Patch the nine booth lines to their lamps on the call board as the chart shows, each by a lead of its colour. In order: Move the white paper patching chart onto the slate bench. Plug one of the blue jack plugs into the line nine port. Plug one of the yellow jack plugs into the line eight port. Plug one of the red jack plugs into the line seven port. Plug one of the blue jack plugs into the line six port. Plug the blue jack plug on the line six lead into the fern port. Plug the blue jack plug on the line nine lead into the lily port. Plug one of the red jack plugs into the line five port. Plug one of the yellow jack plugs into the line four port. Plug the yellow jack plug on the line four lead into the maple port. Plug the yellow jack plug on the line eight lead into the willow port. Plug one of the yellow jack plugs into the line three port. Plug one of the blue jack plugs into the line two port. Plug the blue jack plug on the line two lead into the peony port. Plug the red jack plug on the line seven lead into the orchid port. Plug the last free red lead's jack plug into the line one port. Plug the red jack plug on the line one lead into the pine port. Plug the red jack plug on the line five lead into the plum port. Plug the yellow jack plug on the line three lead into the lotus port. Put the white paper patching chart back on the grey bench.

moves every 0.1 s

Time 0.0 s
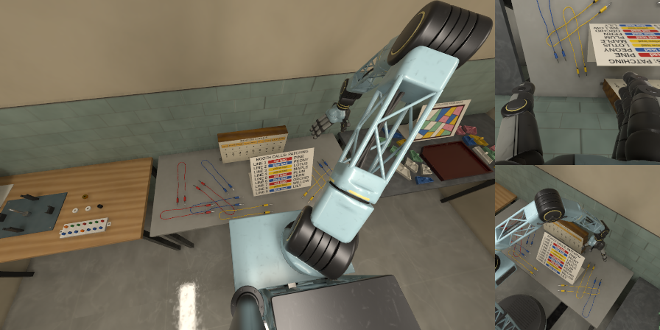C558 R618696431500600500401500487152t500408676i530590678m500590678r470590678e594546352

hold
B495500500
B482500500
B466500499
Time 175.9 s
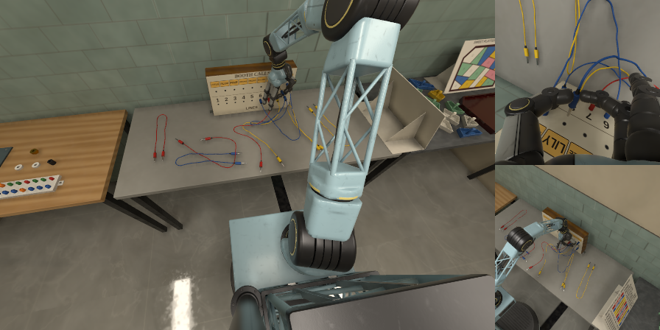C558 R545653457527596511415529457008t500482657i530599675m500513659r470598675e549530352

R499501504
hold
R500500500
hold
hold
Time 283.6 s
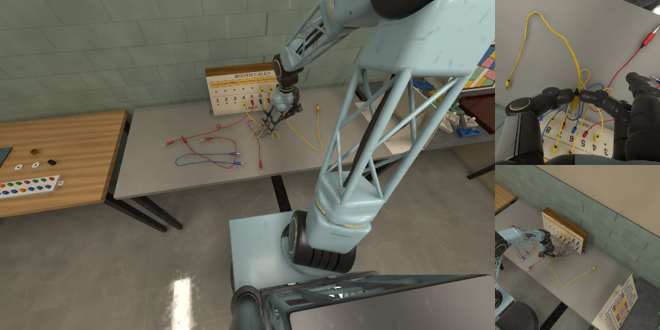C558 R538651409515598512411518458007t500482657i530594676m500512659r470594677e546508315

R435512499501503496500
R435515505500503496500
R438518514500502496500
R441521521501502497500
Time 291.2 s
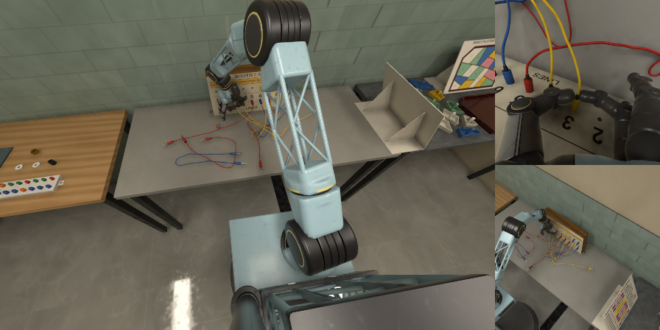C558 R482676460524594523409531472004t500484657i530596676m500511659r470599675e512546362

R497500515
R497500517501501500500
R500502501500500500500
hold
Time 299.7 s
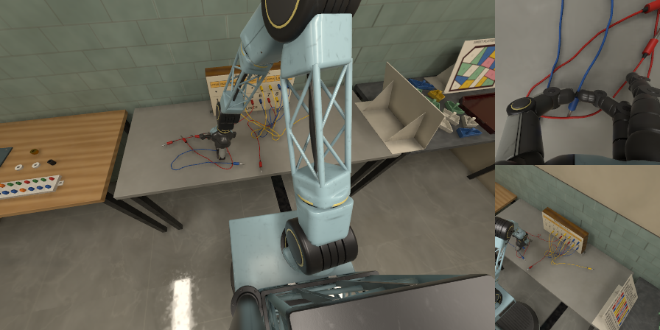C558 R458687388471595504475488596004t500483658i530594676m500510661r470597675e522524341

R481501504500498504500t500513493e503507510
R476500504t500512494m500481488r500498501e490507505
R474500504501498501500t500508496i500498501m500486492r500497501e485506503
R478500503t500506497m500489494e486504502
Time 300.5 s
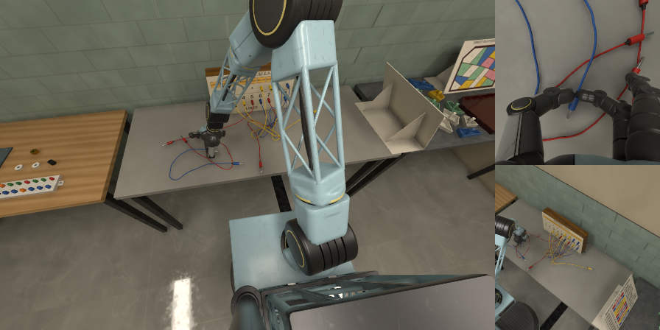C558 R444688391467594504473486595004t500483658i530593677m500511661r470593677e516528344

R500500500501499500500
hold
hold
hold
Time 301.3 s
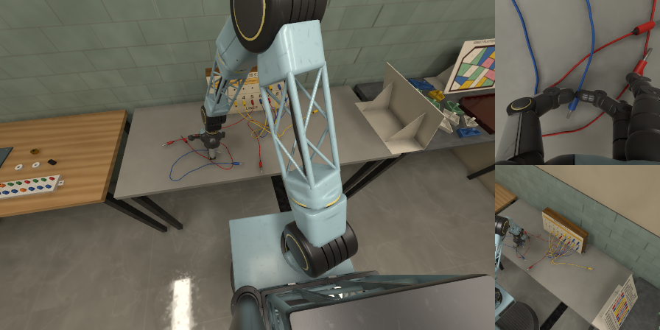C558 R447690390477597509475485596004t500483658i530595676m500511661r470594676e508526339

R509505500503505489500t500511494m500483489e462499476
R506506499503505488500t500512494m500481488e460502476
R503507500504505488500t500513492m500479486e459505477
R502507500504505488500t500514492m500478485e460507479
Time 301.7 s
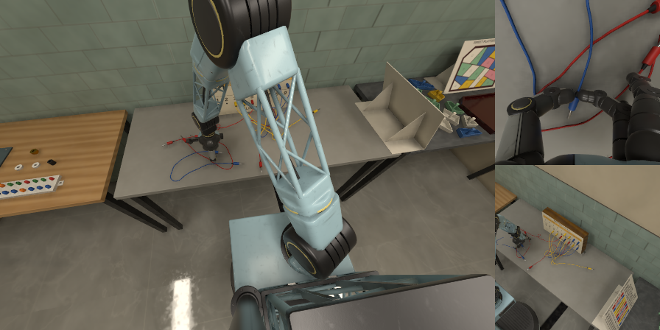C558 R450692390493599514480485597004t500484658i530595676m500511661r470595676e494527331

R501506500503504489500e463508480
R500503501502503492500e472507484
hold
hold
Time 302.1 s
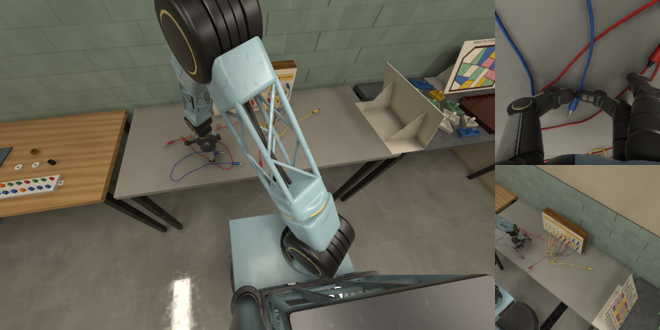C558 R450693391502599516482485597004t500484658i530595676m500511661r470595676e484529325

R501500500t500510495i500498501m500483490r500499501
Rt500508496m500485492r500498501
Rt500506496i500502499m500489493r500502499
Rt500499498i500513493m500499496r500515492
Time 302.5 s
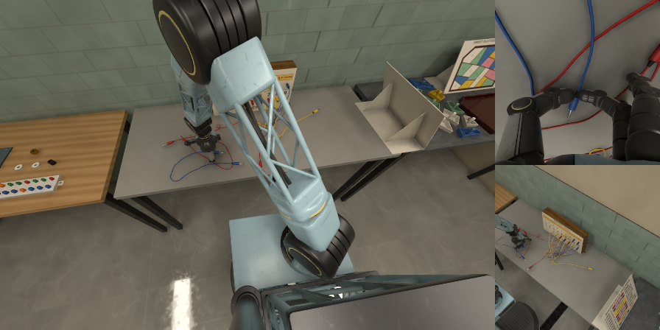C558 R450693390502599516482485597004t500483658i530595676m500511661r470595676e483529325

R500499500t500493500i500525485m500510499r500517491
Rt500491500i500522486m500513499r500526483
R501499500499501500500t500491501i500516489m500513501
Rt500495500i500510492m500507500r500513489
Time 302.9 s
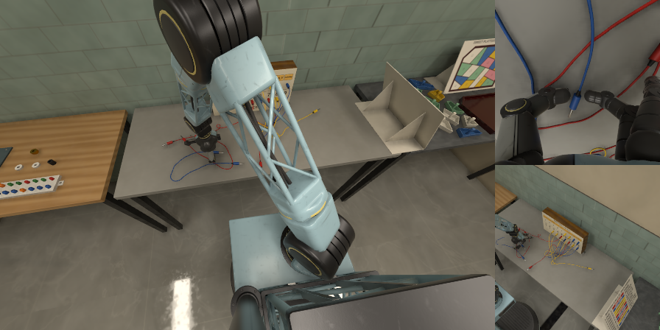C558 R451693391502599515483485597025t500475658i530620661m500523660r470621660e484529325

R502501501498502499500m500502500r500506495
R503502500496504498500t500499501
R504502500495505498500t500500501
R504502500495505499500
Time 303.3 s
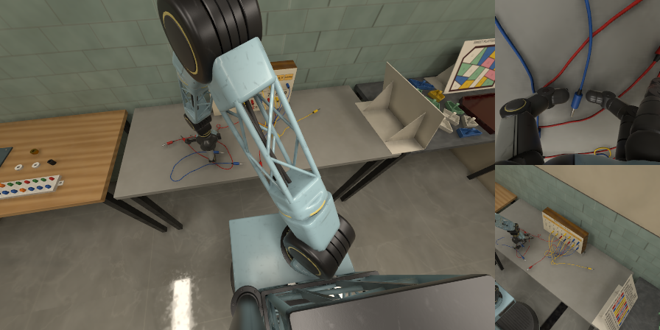C558 R452694390505599510488491599026t500475658i530624657m500524660r470625657e484530327

R504502501496504499500
R503503501497503499500
hold
R501503500499501500500
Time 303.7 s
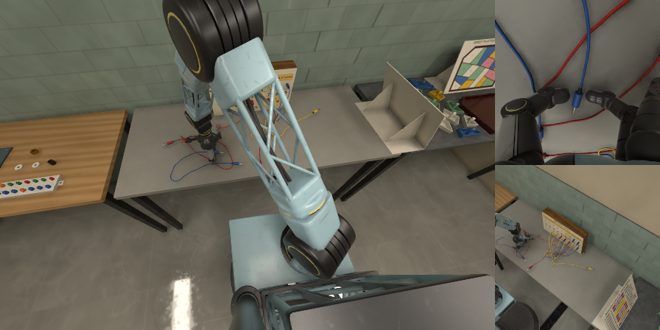C558 R452694391506600506491495599025t500475657i530625657m500524660r470625657e485531330

hold
Rt500498501
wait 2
R501501502t500500501m500498500
R501501503t500504501m500495500
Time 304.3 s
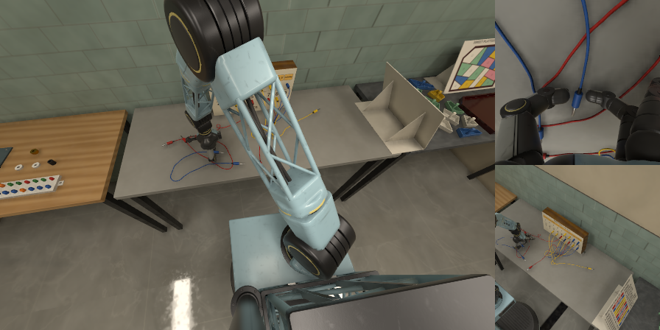C558 R452694391506600505492495600026t500475657i530625657m500524660r470625657e485532330

R501502503
R501503502m500495500
Rt500503501m500495500
Rm500495500
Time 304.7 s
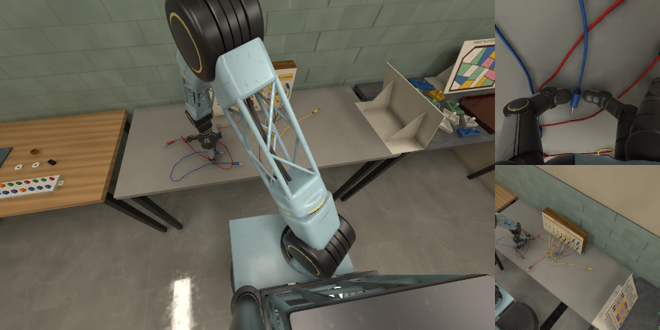C558 R453694392506600505492495600016t500479657i530625657m500518660r470625657e485532331

Rt500502501m500495500
Rt500503501m500495500
Rt500501500m500497498
Rt500505497i500497503m500490494r500496503
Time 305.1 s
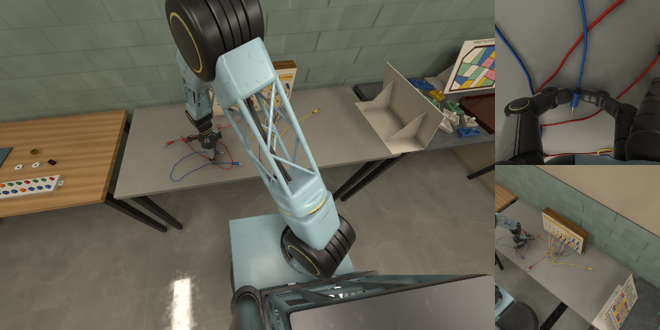C558 R453694392506600505492495600011t500480657i530625657m500514660r470625657e485532331

R500500500t500509494i500493506m500483489r500493506
R500497500t500510495i500491508m500482489r500492507
R500493500t500511495i500492507m500481490r500492506
R501489500t500512495i500492506r500492506
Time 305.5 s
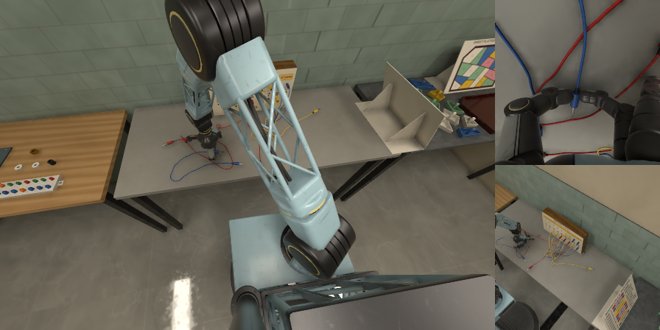C558 R453693391506600505492495600008t500481656i530617664m500512659r470617664e485531330

R501486500i500492506r500492506
R500483500r500492505
R500482500i500495503r500492505
R500484500
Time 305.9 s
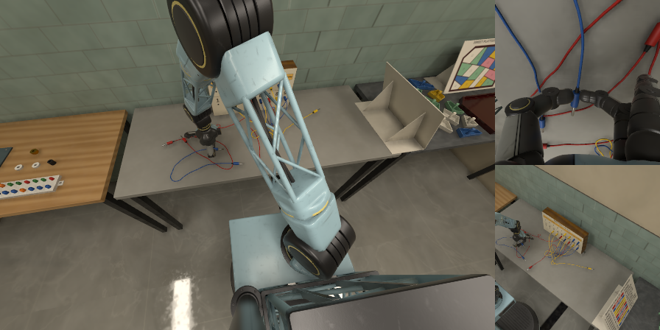C558 R453686391506600506492495600007t500482657i530609670m500513660r470607671e488528327

R500490501i500499501m500481488r500494503
Ri500496502r500495503
hold
Ri500497502r500495502
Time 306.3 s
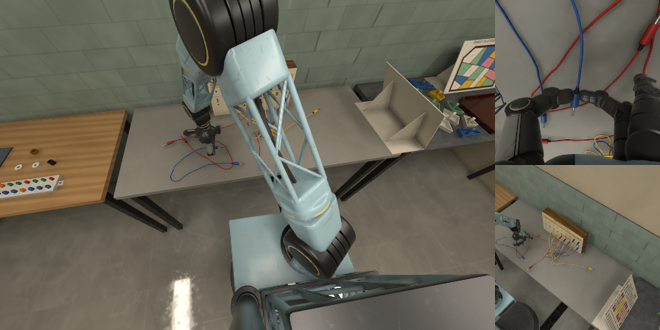C558 R453684392506600506492495600007t500482657i530604672m500512660r470601674e489526326

R501498500i500497502r500497501
R502490501500497500500
R503481504499492500500i500499500r500497501
R507474511496483500500
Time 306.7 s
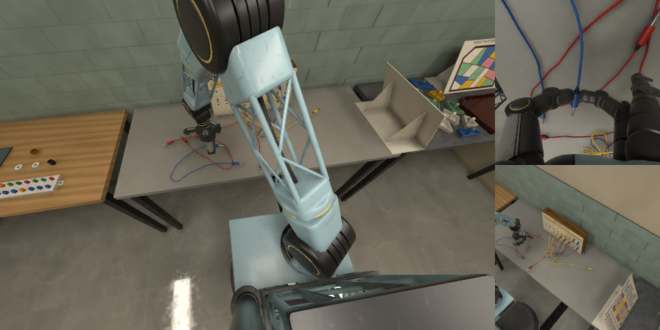C558 R454680392506600506487495599007t500482657i530602674m500512660r470597675e492525325

R511472518494474499500
R515475523493467498500i500497501
R516480524492464497500
R516485526492462496500i500495502
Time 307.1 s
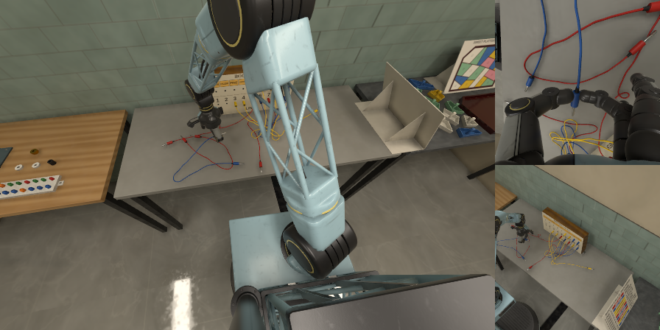C558 R459670401508600499445505584007t500482657i530600674m500512660r470595676e502523331

R517489527493462496500i500495502
R518493528494462495500
R518497529495462494500
R517502533496462493500
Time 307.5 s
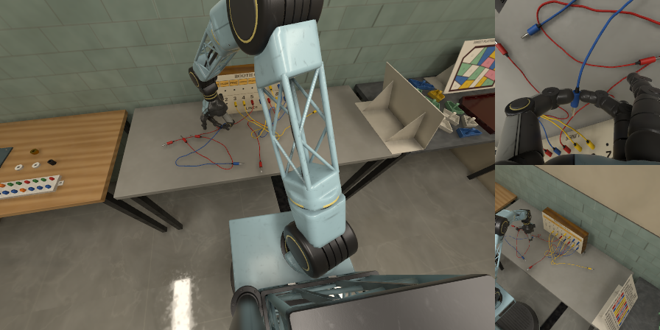C558 R466666412516599497410516541007t500482657i530596676m500512660r470595676e507527339

R515506537497463492500
R511511545498463492500
R507514551500465492500
R502515552501473494500
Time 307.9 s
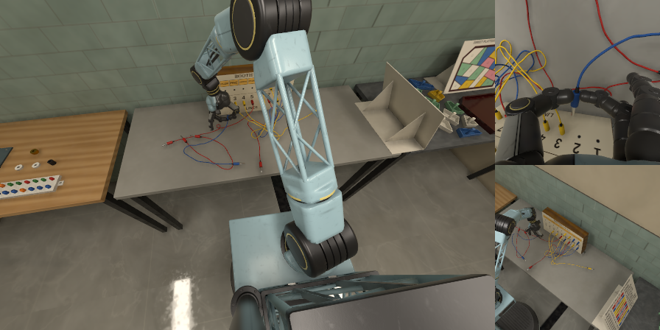C558 R472670430527596504404527490007t500482657i530595676m500512660r470595676e506536350

R498513547501483496500
R496510535501491498500
R496507523
R498503511
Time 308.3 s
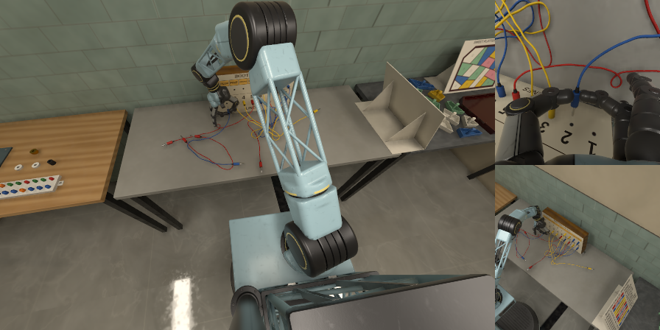C558 R471674446529595509408531474007t500482657i530595676m500512660r470595676e504546359

R499501504
hold
hold
R500499500501499500500
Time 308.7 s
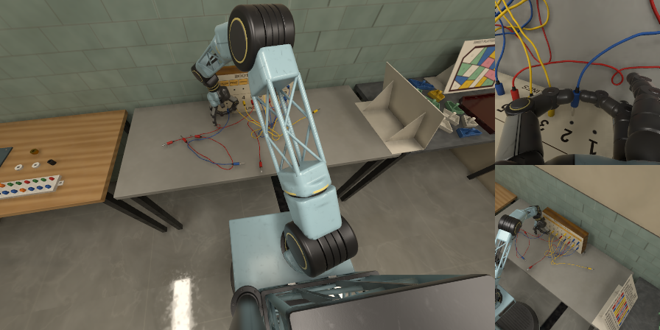C558 R471675447529595510408531475007t500482657i530595676m500512660r470595676e504546359

hold
hold
hold
hold
R500500501501501501500
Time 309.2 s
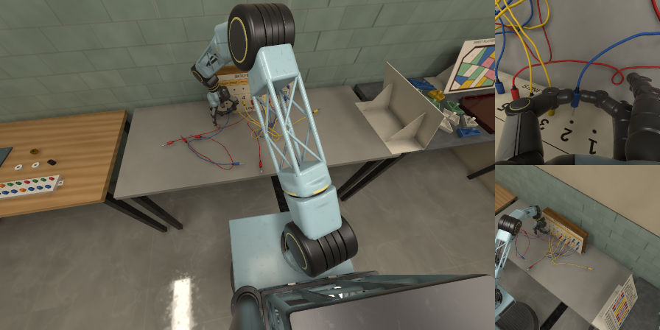C558 R471675447529595511409531474007t500482657i530595676m500512660r470595676e504546359

R499499503502502501500
R498499504503502501500
R498499505
R499500505
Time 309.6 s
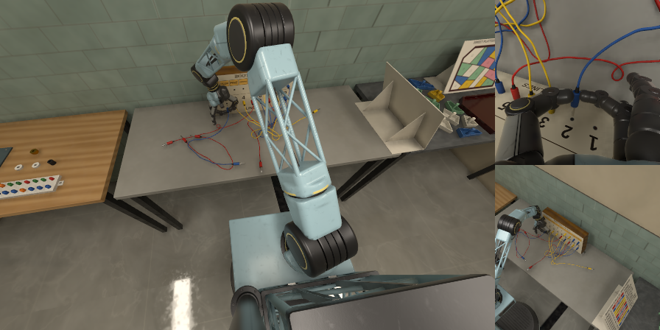C558 R470674449528595513408531477007t500482657i530595676m500512660r470595676e503546359

R500500506
R499500506
R499500505
R500501503
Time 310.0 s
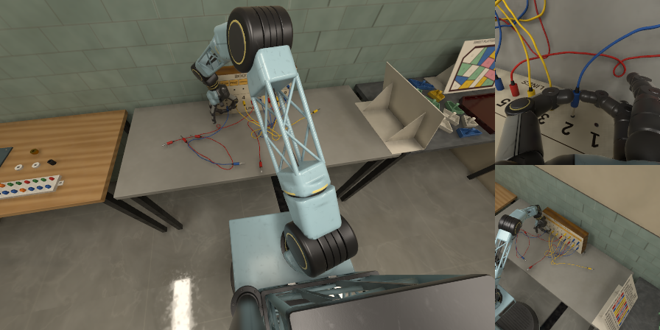C558 R470674451528595513408531477007t500482657i530595676m500512660r470595676e503548360

R500501503
R500501503
R500501503
R500501503
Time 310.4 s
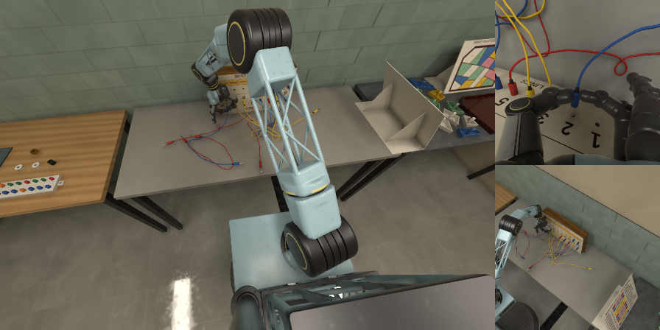C558 R470675452528595513408531477007t500482657i530595676m500512660r470595676e503549361

R499499504
R499499505
R499499505
R499499505501499501500
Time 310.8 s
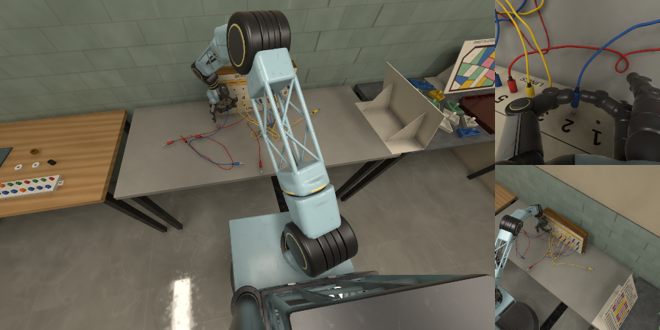C558 R469675454528595513408531477007t500482657i530595676m500513660r470595676e503550362

R498499506
R499499506
R499500505
hold
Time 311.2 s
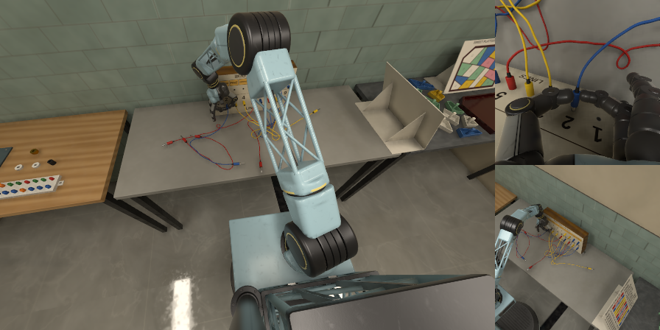C558 R469675456528595514408530477007t500482657i530595676m500513660r470595676e503550362

hold
hold
R500500500501500500500t500508496m500486493
R501500499501499500500t500502499m500496498
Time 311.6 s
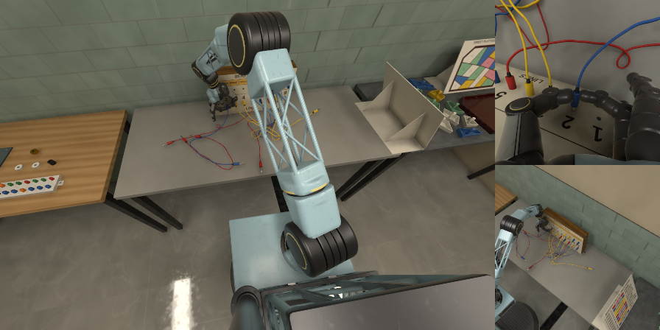C558 R469675456527595514408530477007t500482657i530595676m500513660r470595676e503550362

R501500497503497501500t500499500m500499500
R502501495504495501500m500500499
R502502493504495501500t500499500m500500499
R502504493504495501500m500501499
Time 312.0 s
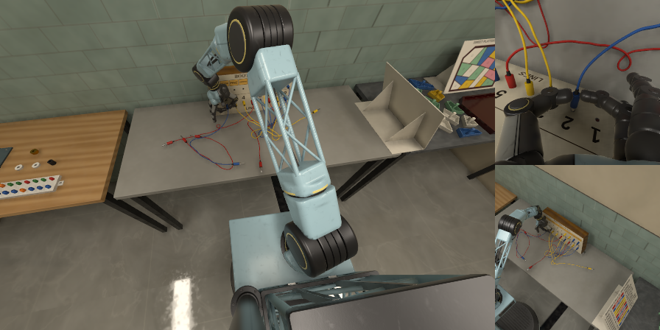C558 R469675455526594520409531473010t500480657i530595676m500514660r470595676e503547359

Rt500497500m500503500
R501501498t500496500m500504500
Rt500496499m500503500
Rt500498500i500507497m500503500r500507497
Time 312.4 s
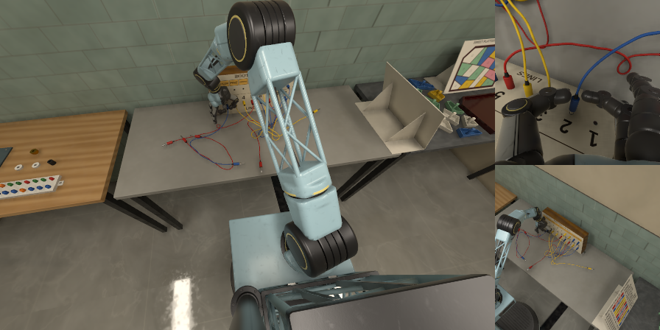C558 R470676453524594523409531471017t500477657i530595676m500517660r470595676e504545357

Rt500503501i500529481m500498501r500529481
Rt500506501m500496500
Rt500506501
Rt500505501m500495500
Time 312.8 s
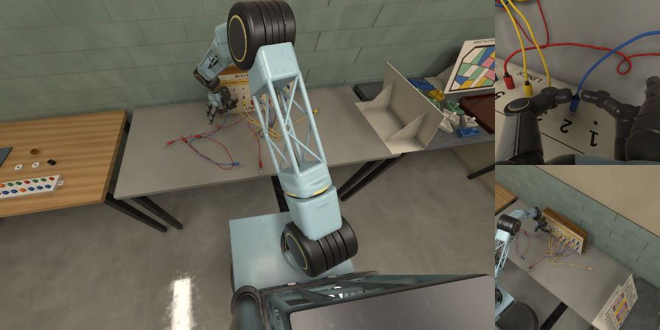C558 R470676453524594523409531471011t500480658i530622659m500515660r470622659e504545358

Rt500499500m500495500r500503498
Rm500495500
Rt500502498m500496497r500499501
Rt500509495i500496504m500489492r500496504
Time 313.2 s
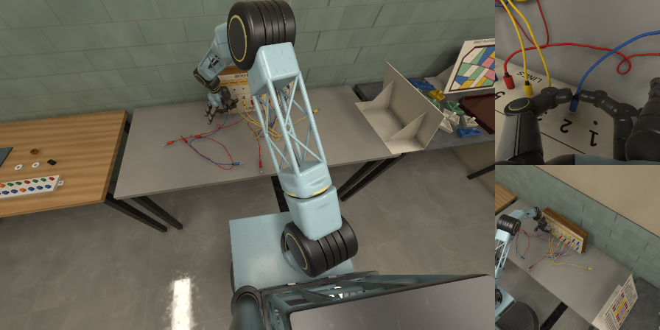C558 R469676453524594523409530471008t500480658i530624657m500511660r470625657e504545358

Rt500515492i500493506m500482487r500492506
Rt500516492m500479487r500493506
Ri500492506r500492506
Ri500492506r500492506
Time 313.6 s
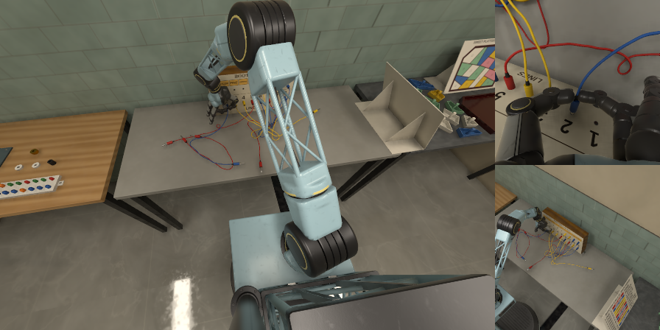C558 R470676453524594523409531472004t500483657i530617663m500510658r470617663e504545358

R499500501i500492506r500492506
Rt500514492i500492505m500479487r500492505
R500500502i500492505r500492505
R500500504i500492505r500493504
